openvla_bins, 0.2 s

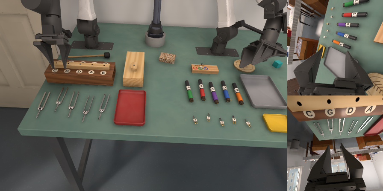R -281 -100 695, 3 99 13, 99 -5 13, 34. L 378 -117 764, -37 93 -5, -12 1 99, 69. Camera 542, 4 -71 -70

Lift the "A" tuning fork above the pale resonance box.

124 162 121 149 142 134 95 129 129 129 102 196 125 224
